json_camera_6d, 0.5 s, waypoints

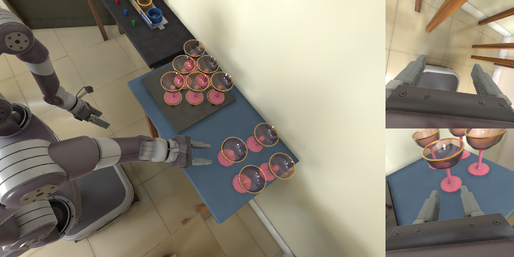R 47 88 684, 86 14 49, 6 93 -37, 44. L -427 -42 941, 44 39 81, 60 54 -59, 94. Base. Camera 1515, 9 -38 -92
{"right": {"position": [0.047, 0.088, 0.684], "rotation": [0.504, -0.352, -0.789, 0.062, 0.926, -0.373], "gripper": 0.044}, "left": {"position": [-0.427, -0.042, 0.941], "rotation": [0.665, -0.747, -0.006, 0.602, 0.541, -0.587], "gripper": 0.094}, "base": [0.000, 0.000, 0.000]}

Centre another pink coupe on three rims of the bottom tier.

{"right": {"position": [0.131, 0.095, 0.713], "rotation": [0.504, -0.352, -0.789, 0.062, 0.925, -0.374], "gripper": 0.044}, "left": {"position": [-0.427, -0.042, 0.941], "rotation": [0.665, -0.747, -0.006, 0.602, 0.541, -0.587], "gripper": 0.094}, "base": [0.000, 0.000, 0.000]}
